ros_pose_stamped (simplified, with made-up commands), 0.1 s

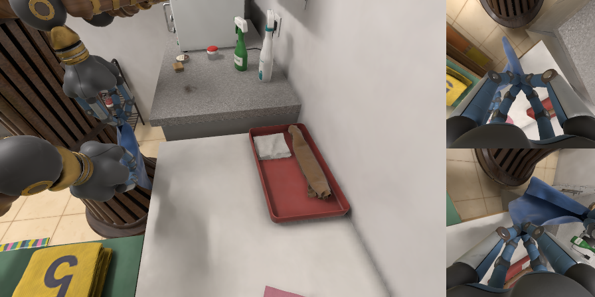R 454 -229 976, -20 52 -83, 40 82 41, 0, tips 0 -7 181, 11 0 183, -2 12 182, -12 3 180. L 376 -109 1053, 9 8 -99, -49 87 2, 6, tips 0 14 174, 12 -1 174, -1 -12 174, -10 3 173. Base. Camera 834 -444 1419, -26 62 -74, 94 33 -5
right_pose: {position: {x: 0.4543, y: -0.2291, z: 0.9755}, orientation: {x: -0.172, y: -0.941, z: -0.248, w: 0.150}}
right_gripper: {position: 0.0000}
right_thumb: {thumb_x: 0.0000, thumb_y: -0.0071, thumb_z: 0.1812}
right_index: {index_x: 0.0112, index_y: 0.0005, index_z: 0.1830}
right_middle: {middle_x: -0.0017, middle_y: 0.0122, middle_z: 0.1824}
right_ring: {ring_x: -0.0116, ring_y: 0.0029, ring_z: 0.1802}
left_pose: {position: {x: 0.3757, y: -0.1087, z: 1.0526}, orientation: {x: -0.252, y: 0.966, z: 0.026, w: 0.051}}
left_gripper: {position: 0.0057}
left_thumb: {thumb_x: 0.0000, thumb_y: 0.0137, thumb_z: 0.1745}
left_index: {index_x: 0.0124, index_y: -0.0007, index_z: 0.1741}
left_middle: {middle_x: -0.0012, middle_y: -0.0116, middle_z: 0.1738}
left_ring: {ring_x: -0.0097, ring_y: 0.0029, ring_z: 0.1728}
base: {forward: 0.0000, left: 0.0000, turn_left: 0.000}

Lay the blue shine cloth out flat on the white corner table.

right_pose: {position: {x: 0.4534, y: -0.2332, z: 0.9683}, orientation: {x: -0.175, y: -0.947, z: -0.226, w: 0.145}}
right_thumb: {thumb_x: 0.0000, thumb_y: 0.0182, thumb_z: 0.1655}
right_index: {index_x: -0.0269, index_y: -0.0004, index_z: 0.1564}
right_middle: {middle_x: -0.0003, middle_y: -0.0251, middle_z: 0.1558}
right_ring: {ring_x: 0.0213, ring_y: -0.0005, ring_z: 0.1576}
left_pose: {position: {x: 0.3747, y: -0.1086, z: 1.0373}, orientation: {x: -0.208, y: 0.977, z: 0.015, w: 0.050}}
left_gripper: {position: 0.0000}
left_thumb: {thumb_x: 0.0000, thumb_y: 0.0027, thumb_z: 0.1674}
left_index: {index_x: -0.0059, index_y: 0.0003, index_z: 0.1614}
left_middle: {middle_x: -0.0001, middle_y: 0.0062, middle_z: 0.1618}
left_ring: {ring_x: 0.0051, ring_y: -0.0001, ring_z: 0.1619}
